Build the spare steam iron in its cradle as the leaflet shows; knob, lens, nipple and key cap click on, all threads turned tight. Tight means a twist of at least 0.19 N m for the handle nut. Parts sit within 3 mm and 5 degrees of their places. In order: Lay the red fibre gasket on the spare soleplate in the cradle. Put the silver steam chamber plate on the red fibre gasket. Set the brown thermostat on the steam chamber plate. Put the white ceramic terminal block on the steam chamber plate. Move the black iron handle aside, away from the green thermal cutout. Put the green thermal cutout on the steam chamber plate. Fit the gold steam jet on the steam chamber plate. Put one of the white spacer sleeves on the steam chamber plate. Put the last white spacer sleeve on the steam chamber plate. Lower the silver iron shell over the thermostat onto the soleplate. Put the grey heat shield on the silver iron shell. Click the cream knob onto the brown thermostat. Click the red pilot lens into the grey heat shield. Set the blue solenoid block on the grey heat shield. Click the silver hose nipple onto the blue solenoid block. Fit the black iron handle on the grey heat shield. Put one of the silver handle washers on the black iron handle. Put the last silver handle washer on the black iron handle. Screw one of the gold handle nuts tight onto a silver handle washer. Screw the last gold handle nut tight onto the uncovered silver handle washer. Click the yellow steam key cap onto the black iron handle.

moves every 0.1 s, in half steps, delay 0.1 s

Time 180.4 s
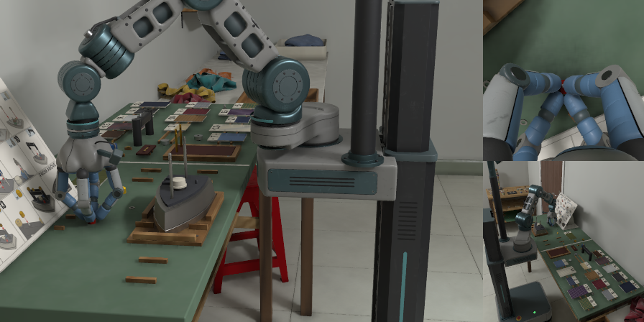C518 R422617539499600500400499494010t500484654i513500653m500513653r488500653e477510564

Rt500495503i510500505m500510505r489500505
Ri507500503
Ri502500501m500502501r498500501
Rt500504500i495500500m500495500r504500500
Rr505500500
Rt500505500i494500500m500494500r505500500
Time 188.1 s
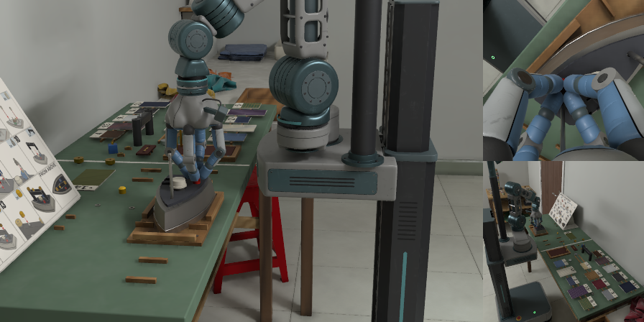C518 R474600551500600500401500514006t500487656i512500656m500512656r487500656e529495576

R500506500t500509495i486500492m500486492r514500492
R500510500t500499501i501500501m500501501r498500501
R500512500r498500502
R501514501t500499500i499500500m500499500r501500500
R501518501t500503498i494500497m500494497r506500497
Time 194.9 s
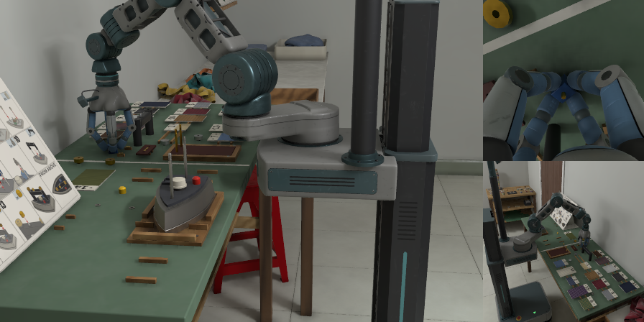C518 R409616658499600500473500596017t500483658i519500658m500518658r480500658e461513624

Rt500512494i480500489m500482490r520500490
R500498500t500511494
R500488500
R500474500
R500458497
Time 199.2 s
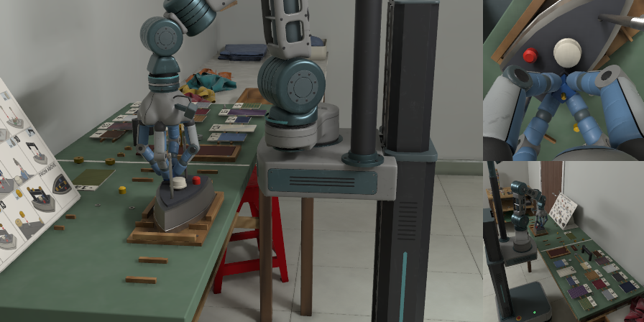C518 R460599553500600501401500515014t500484657i518500658m500517657r481500658e517496575

R498504504
R499504501
R500506500
R500506500
R500506500e502502493
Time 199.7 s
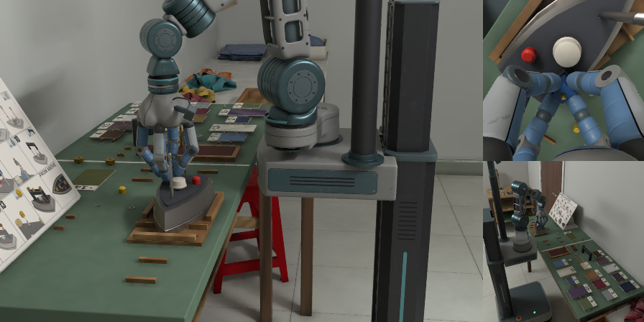C518 R460600554500600501401500515014t500484657i518500658m500517657r481500658e517496575

R500500500
hold
hold
hold
hold
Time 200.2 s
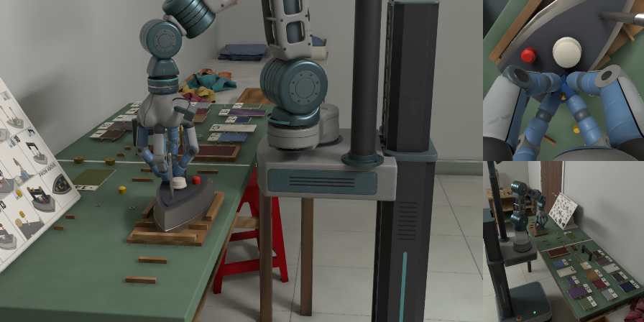C518 R460600554500600501401500515014t500483657i518500658m500517657r481500658e517496575

hold
R499498501
R499494501
R500492500
R503496500499498501500
hold
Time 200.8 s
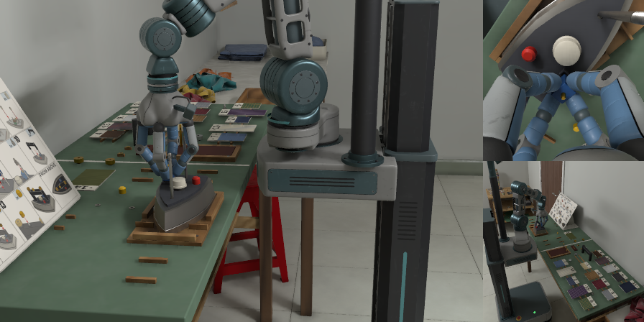C518 R460599554500600501401500515014t500483657i518500658m500517657r481500658e517496575

R501502501
R499502501
R497504503
R499504501t500509496m499482490
R500506500
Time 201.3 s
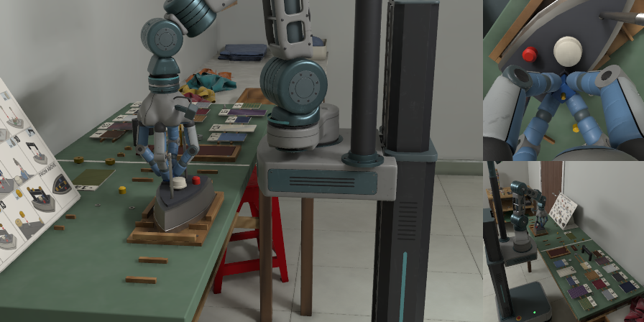C518 R460599554499600500401499514014t500483657i518500658m500517657r481500658e518496575

R500508500
hold
R500500500
hold
hold
hold
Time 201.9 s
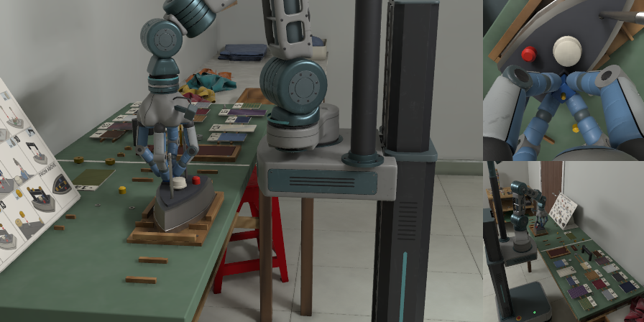C518 R460599554499600500401499514015t500483657i518500658m500517657r481500658e517496575

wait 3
R500498503
R501496501
R501496499
R502498496499502499500
hold
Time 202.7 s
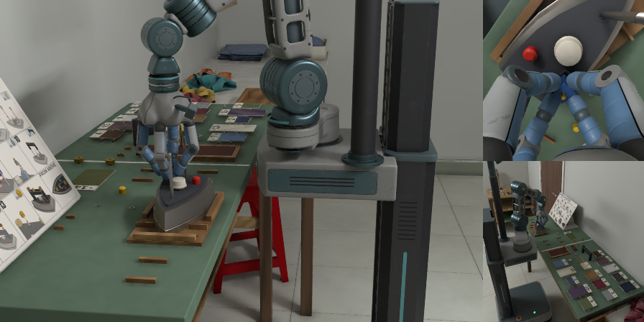C518 R460599554500600500401500514015t500483657i518500658m500517657r481500658e518496575

R499502501
R500504503
R500506503
R499506501
R500506500
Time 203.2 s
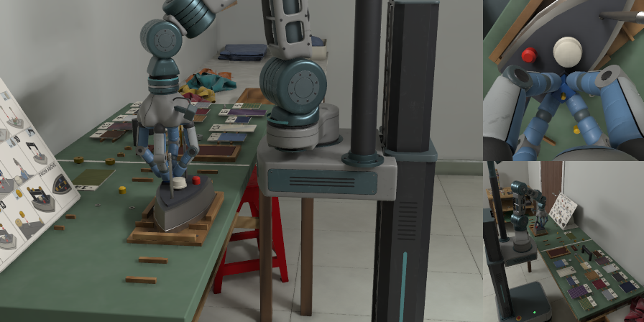C518 R460600554500600499401500515015t500483657i518500658m500517657r481500658e517496575

hold
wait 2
Rt500505498i490500495m499491495r510500495
R500500500t500501500i501500500m500501500r501500500
Rt500498500i502500500m500502500r498500500
Rt500496500i504500500m500504500r496500500
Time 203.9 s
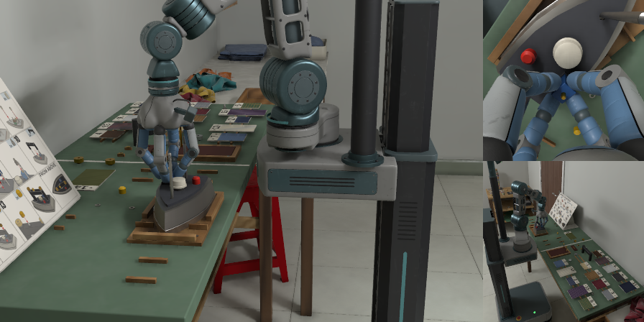C518 R460601554500600500401500515016t500483657i519500658m500518657r480500658e517496575

Rt500494500i505500500m500505500r495500500
Rt500494500
Rt500497500i502500500r498500500
hold
R500494500
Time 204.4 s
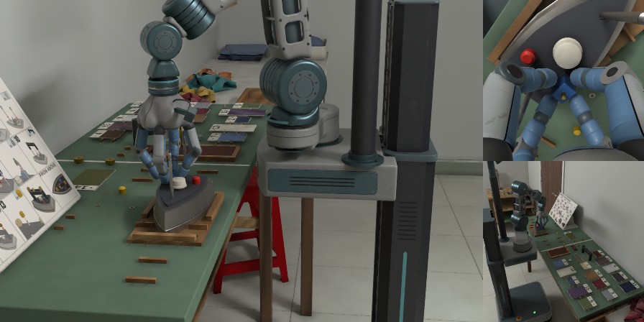C518 R460601554500600500401500515029t500476657i525500658m500523657r475500658e517496575

R500484500
R501470501
R500458500
R500448500
R500444500
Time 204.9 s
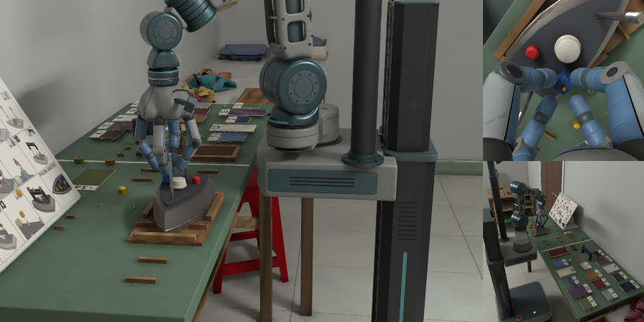C518 R460595554500600499401500515029t500476657i525500658m500524657r475500658e520496576

R500450500
R500462500
R500478500
R500492500
R500498500
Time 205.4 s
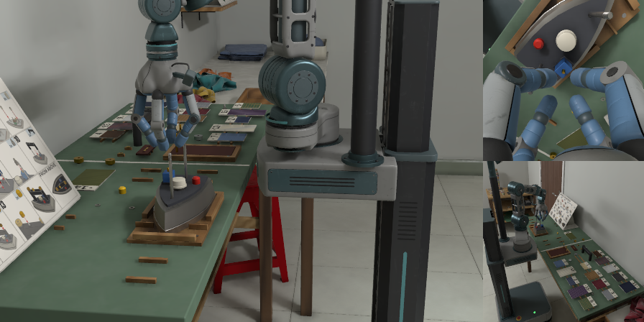C518 R460583554500600499401500515029t500476657i525500658m500524657r475500658e524495578

hold
hold
Rt500496501i505500501m500504501r495500502
Rt500480506i527500506m500520506r473500506
Rt500457506i555500503m500545506r445500503
Rt500442500i578500490m500559500r422500489
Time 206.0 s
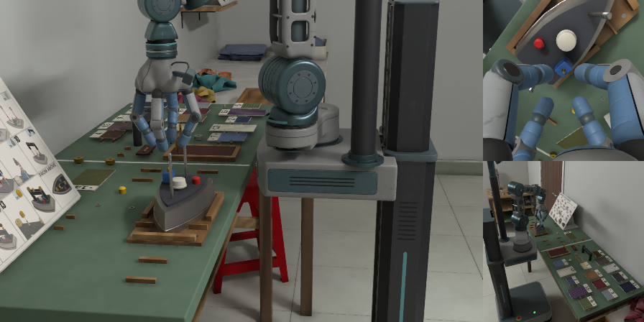C518 R460583554500600500401500515052t500464661i539500662m500534661r461500662e524495578

Rt500454495i566500482m500551494r434500482
Rt500472493i548500477r452500477
hold
Ri514500489r486500489
Rr494500495
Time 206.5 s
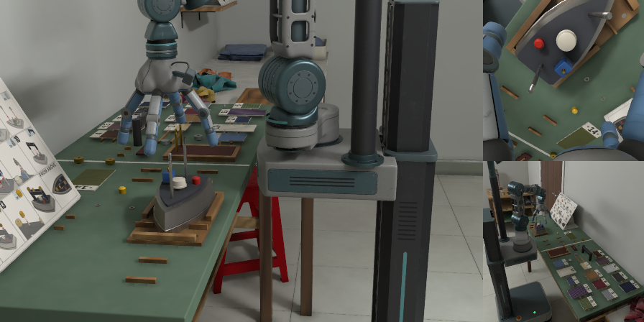C518 R460583554500600500401500515160t500407657i619500642m500592658r381500642e524495578

R498500510t500513500m500488500r496500497
R493502528
R487504555t500512500m500488500
R483506580500502500500t500512500m500489500
R480506601t500512500m500489500
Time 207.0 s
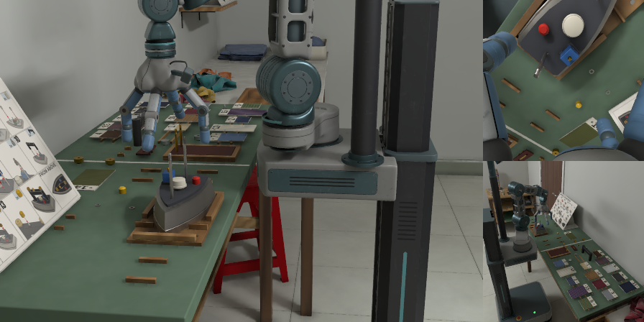C518 R458584562500600499401500515140t500421657i624500638m500580658r376500638e524496579

R480506618501504499500t500512500m500489500
R479508626t500512500m500489500
R482508629503504500500t500512500m500489500
R485508629501504501500t500512500m500489500e467500508
R487508630501504501500t500512500m500489500
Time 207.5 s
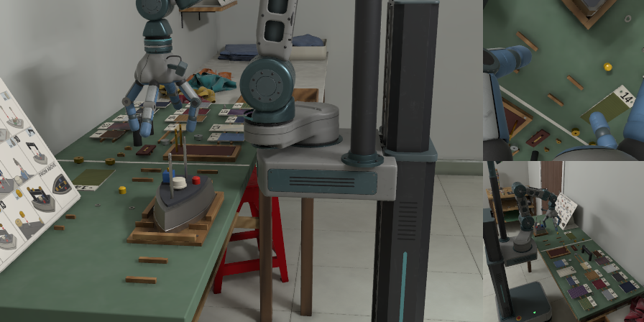C518 R453586594500600499402500517103t500441657i624500638m500563658r376500638e521496583

R490508630503504500500t500512500m500489500
R494508631501504499500t500512500m500488500
R497506632501504499500t500512500m500488500
R504506631503504500500t500512500m500488500
R510508631503504500500t500512500m500487500
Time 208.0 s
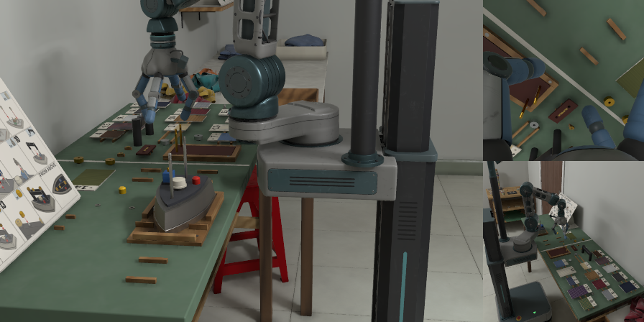C518 R452588629500600499402500520068t500460658i624500638m500547658r376500638e508496590

R516508628503504500500t500512500m500487500
R519508628503504500500t500512500m500487500
R523508627501504501500t500512500m500487500
R526510627500504500500t500506500m500487500
R527510626501504499500t500502499m500497499
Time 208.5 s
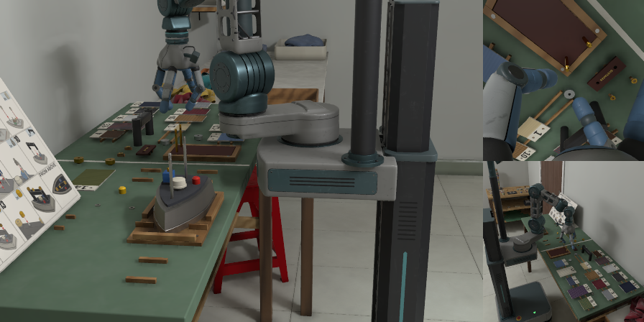C518 R457590663500600499403500523030t500479658i624500638m500528658r376500638e496495607

R529510625503504500500t500510496i498500502m500486494r502500502
R532512625503504500500t500502500i501500500m500495500r501500500
R533512626t500508496i498500502m500485494r502500501
R532514625501504501500t500515491i493500506m500475485r505500504e485522597
R530514623t500497502i501500499m500503502r499500499
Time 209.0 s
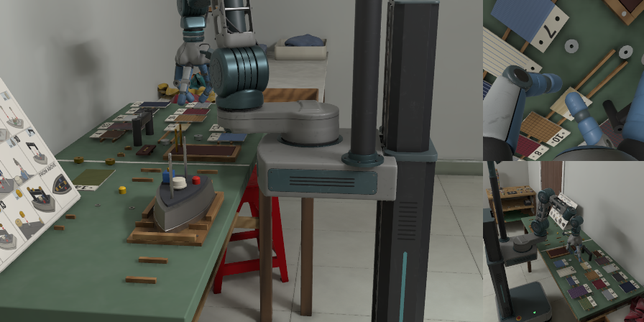C518 R465593697500600499403500526008t500487654i623500639m500513654r378500639e489498633

R530516623503504500500t500491505r498500499
R529518628
R527518626503504500500
R526518625
R526518625501504501500
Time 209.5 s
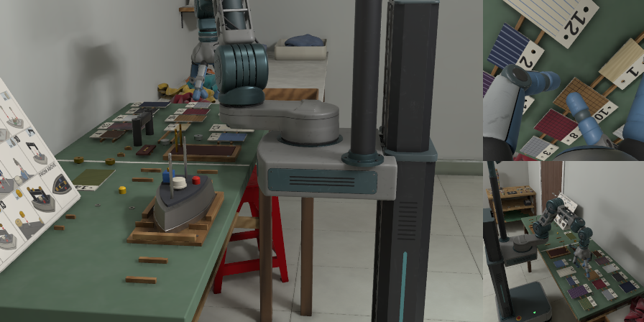C518 R473598730500600500404500529018t500481657i624500638m500518657r376500638e488506662

R524520626
R523520624503504500500
R521518616
R517516603
R513514580501502501500
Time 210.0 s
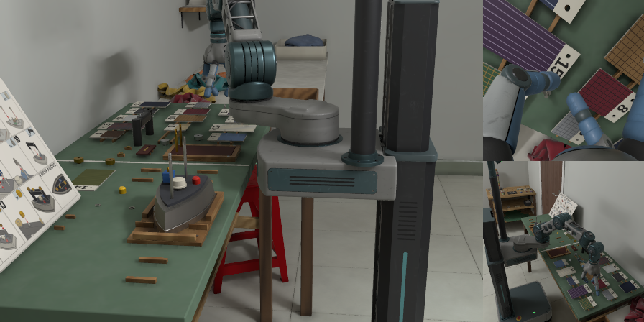C518 R480603762501600500405501531019t500481657i624500638m500519657r376500638e492521691

R507510556
R504504531
R501500513
hold
hold
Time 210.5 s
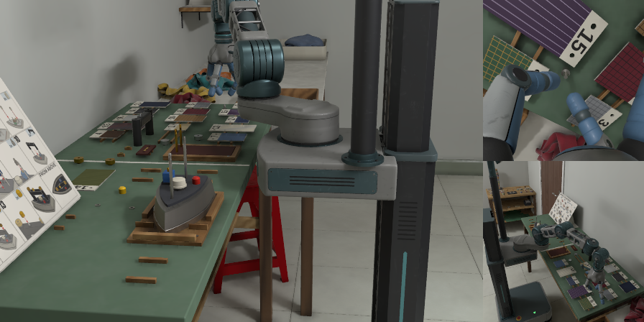C518 R482604773500600500405500532019t500481657i624500638m500519657r376500638e496530703

hold
R499512499500498500500
R496528498500494500500
R496540498
R496544498501496501500
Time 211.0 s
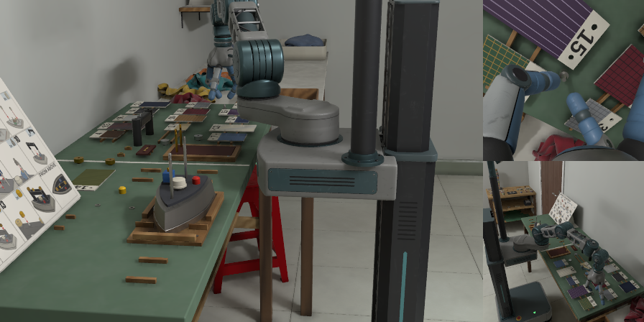C518 R481608773500600500404500530019t500481657i624500638m500519657r376500638e495531703

R499538499
R499530499
R500522500
R500516500
R500508500
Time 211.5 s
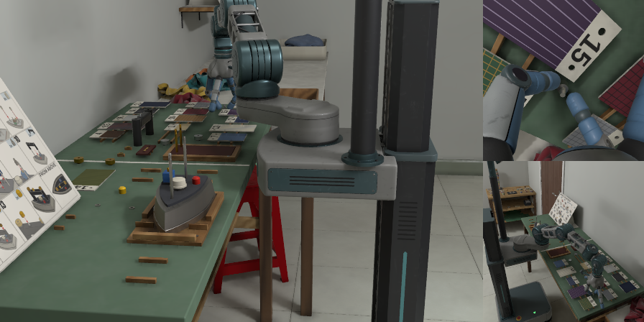C518 R481617773499600500404499529019t500481657i624500638m500519657r376500638e495534704

hold
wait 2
Rt500505500m500495500
hold
Rt500505500m500495500
Rt500503500
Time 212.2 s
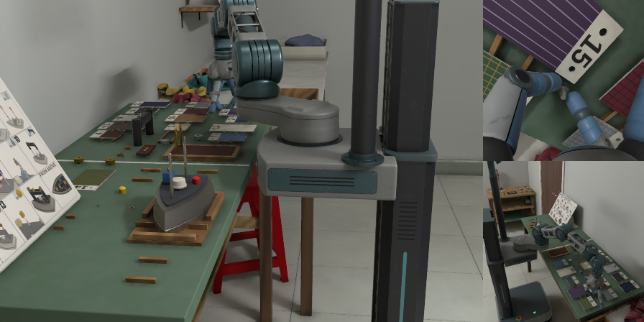C518 R481618773499600501404499529012t500485658i624500638m500516658r376500638e495534704

Rt500503498i499500501m500495497
Rt500506496i494500505m500490494r503500503
Rt500508495i493500506m500487492r507500506
Rt500507496i493500506m500488494r507500506
R500494500i493500505r507500506
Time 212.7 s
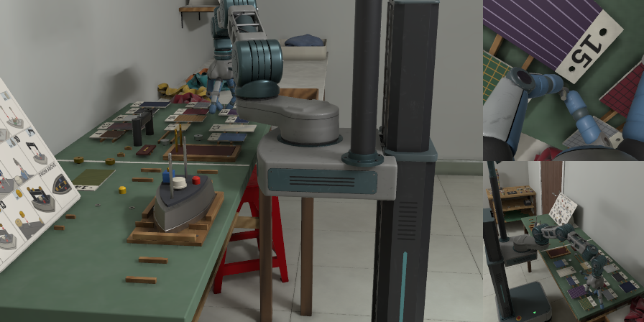C518 R481618773499600500404499529009t500486657i620500642m500514657r379500641e495534704

R500482500i493500505r507500505
R499464496i493500505r507500505
R498448491500498500500i493500505r507500505e498482486
R493442474500494500500i493500505r507500505
R487442447500488500500i493500504r506500504
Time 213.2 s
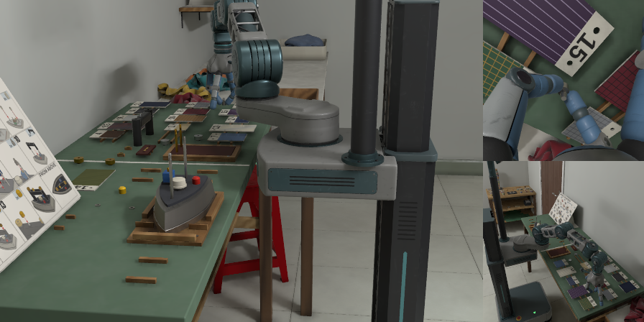C518 R480611772499600501404499528009t500486656i610500649m500514657r389500649e495531702

R480448415499482499500i494500503r502500501
R474456394499476499500r499500499
R469466382499474499500i496500502r500500499
R470474377499472499500i495500502r502500501
R470480374499472499500r505500503
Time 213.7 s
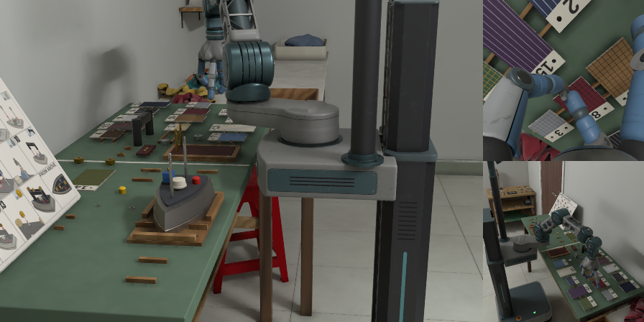C518 R474598746499600501400499508009t500487656i601500654m500514657r394500652e490511675

R470484374499474499500r506500503
R470486374499474499500
R468486375497474497500
R468486375497474497500t500506497m500488494r503500501
R468488375497474500500
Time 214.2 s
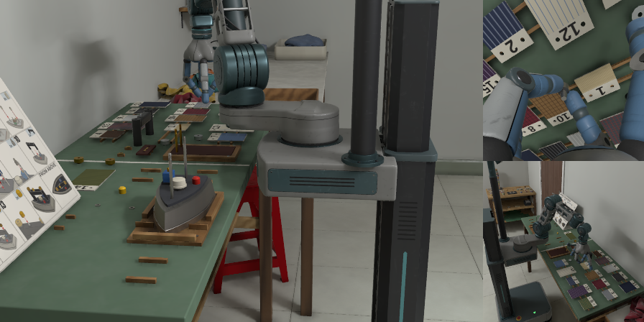C518 R467594717499600501401500486009t500487656i597500656m500514657r400500655e488502652

R467488374497474500500
R467488374499474499500
R468488375499476499500
R471488375499476499500e516492405
R471486375497476500500e520496409
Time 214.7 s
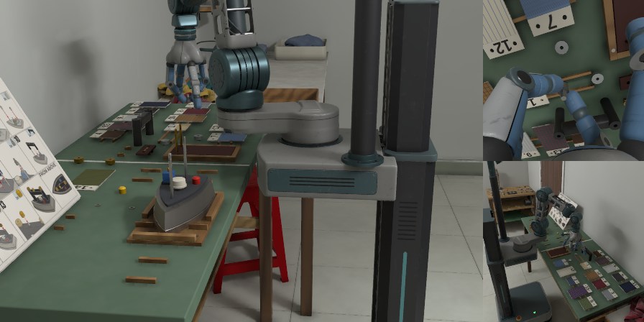C518 R458590683500600501407500463009t500486657i597500656m500514657r402500656e490496624

R471486372497474500500
R474488375499474499500
R477490376499474499500
R480490373499472499500
R485492373499470499500
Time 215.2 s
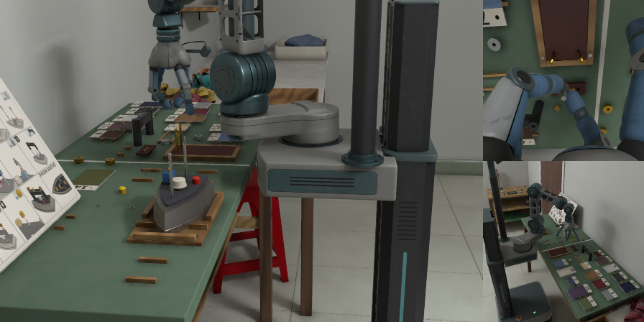C518 R451587650500600501418500443009t500486657i597500656m500514657r402500656e499496602

R488494373497468500500
R493494372497466500500
R501496373497462500500
R507498373500462500500
R510500373500460500500e540500472
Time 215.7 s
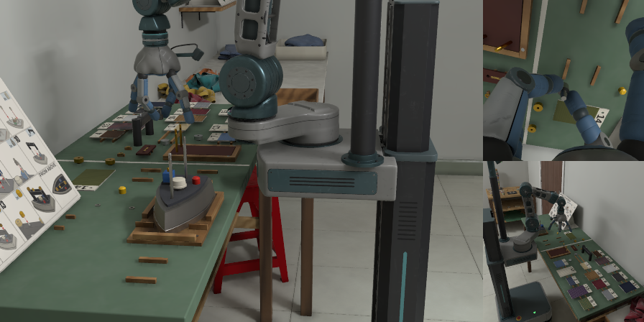C518 R448586615500600500439501421009t500486657i597500656m500514657r402500656e511496590

R515502373497458500500e532498476
R519506375497456500500
R524508377497454500500
R526510377499454499500
R528512378499454499500
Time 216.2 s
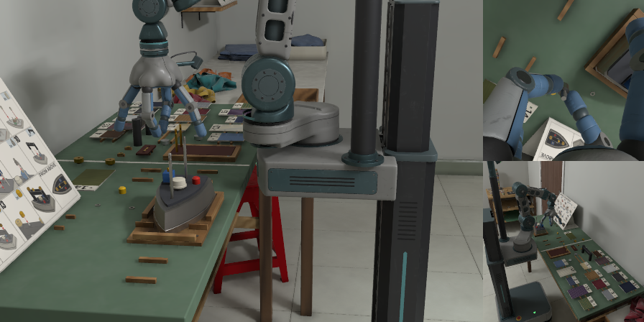C518 R453587582500600501474501403009t500486657i597500656m500514657r402500656e520496584

R527516392499458501500
R525518411499464501500
R519520437497474500500
R510522467497486500500
R503518489
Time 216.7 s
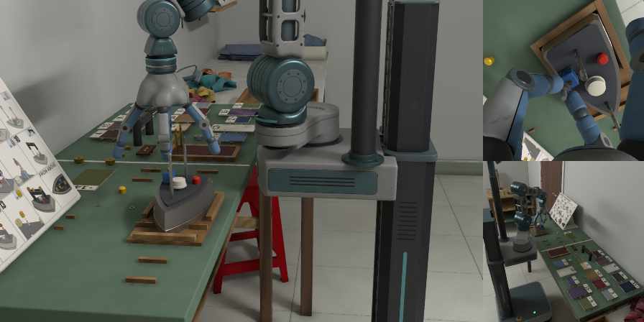C518 R460592554500600501511501401009t500486657i597500656m500514657r402500656e519495580

R501508499
R500502500
R499500501500500500500
hold
R500500503
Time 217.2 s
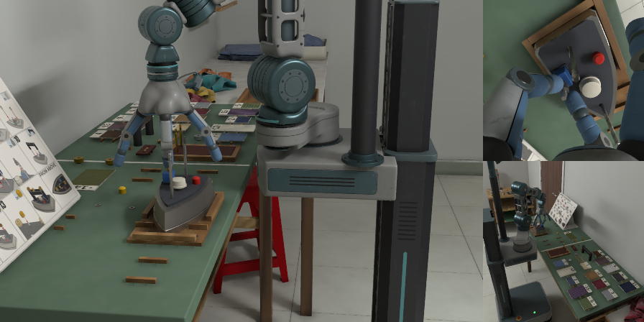C518 R460593554500600500512500401009t500486657i597500656m500514657r402500656e518495580

R501500504
R501502504
R499506501
R499506499
R499506499
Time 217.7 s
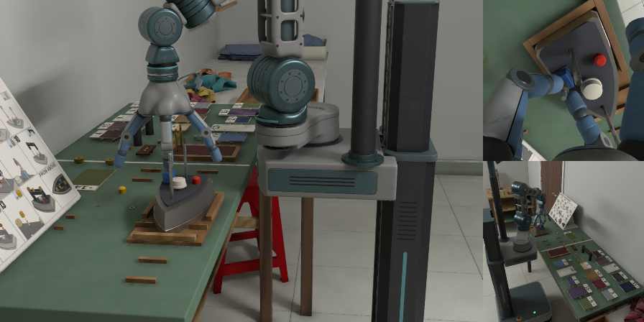C518 R460594554500600500512500401009t500486657i597500656m500514657r402500656e518495580

R500506500
R500506500
R500506500
hold
hold
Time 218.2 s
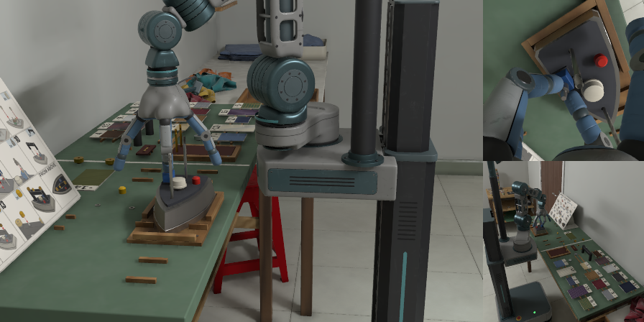C518 R460596554500600500512500401009t500486657i597500656m500514657r402500656e517495580

hold
R501500501497500500500t500511495i503500499m500481489r498500499
R501500501493500501500t500517490m500472481
R500502503493500501500i501500500m500472481r499500500
R499506501i499500501
R500510500i498500501r501500501
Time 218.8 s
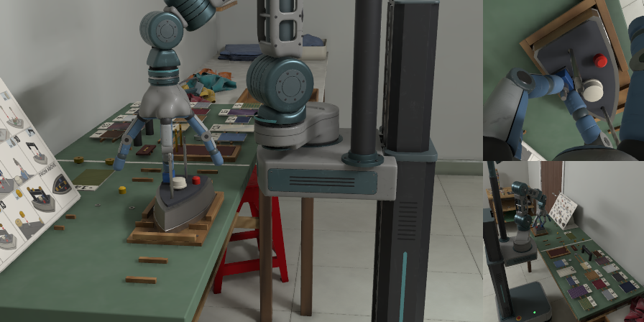C518 R460596554500600497512497401007t500487656i600500655m500513657r401500655e518495581

R500510500
R500512500
R500516500
R501520499
R501524499
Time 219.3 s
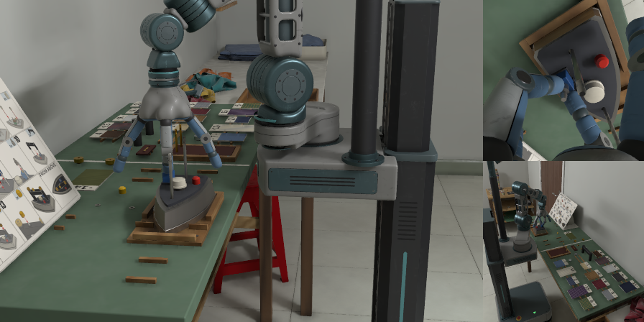C518 R460597554499600496512496401007t500487655i598500656m500513656r402500656e517495581

hold
R500500500
hold
Rt500517490m500473483r501500500
hold
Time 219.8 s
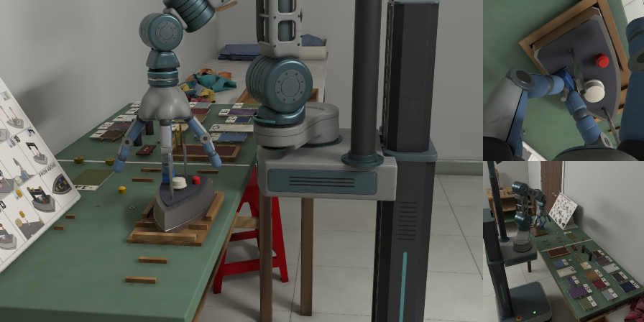C518 R460597554500600497512497401007t500487656i598500656m500513656r402500656e517495581

hold
hold
R500500500
hold
hold
hold
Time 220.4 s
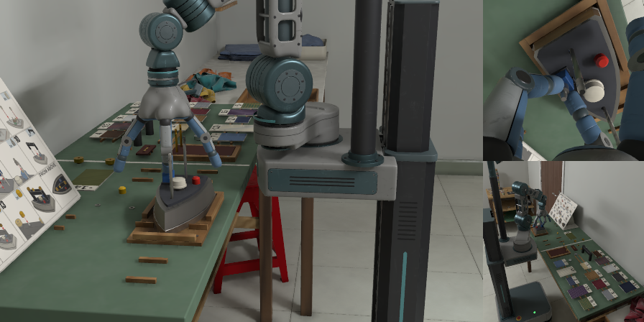C518 R460597554500600497512497401007t500487656i598500656m500513656r403500656e517495581

Rt500511494m500483490
Rt500502499m500497498
Rt500498500m500502500
Rt500496500m500504500
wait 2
R500496500t500498500i510500495m500502500r490500495
R500488500503500500500t500498501i516500490m500502501r485500492
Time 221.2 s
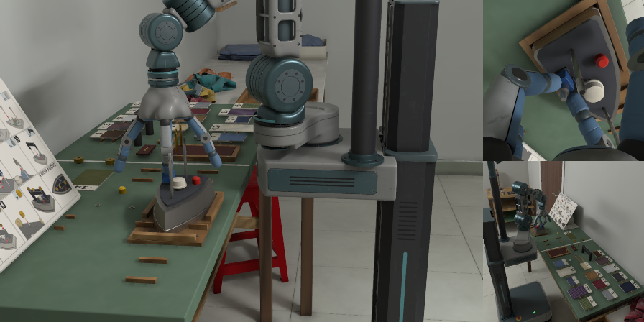C518 R460597554500600497512497401016t500483656i598500656m500518656r403500656e517495581

R501482499t500497502i517500490m500502501r485500491
R501478499504500499500i514500490m500502501r486500490
R500480500i512500491r487500490
Ri508500493r490500492
Rr493500495
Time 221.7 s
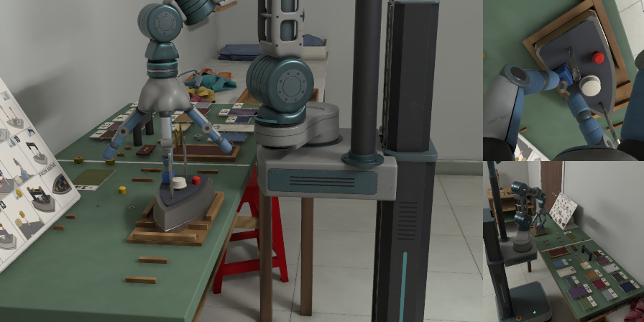C518 R460592554500600499511499401022t500480658i621500641m500520657r380500641e519495581

R500500500
hold
Rt500506500i501500499m500495500r499500499
hold
Rt500506500m500495500
Rt500502499m500497499
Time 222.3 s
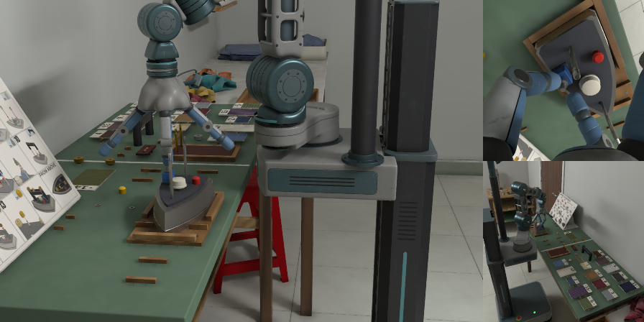C518 R460592554500600499512499401014t500484658i624500639m500517658r376500638e519495581

Rt500507496i499500501m500490495r502500502
Rt500502499i500500499m500497499r501500500
R500502500t500506498i498500502m500492496r502500502
R500506500t500509496i494500505m500487493r505500504
R500510500t500510494i493500506m500486491r507500506
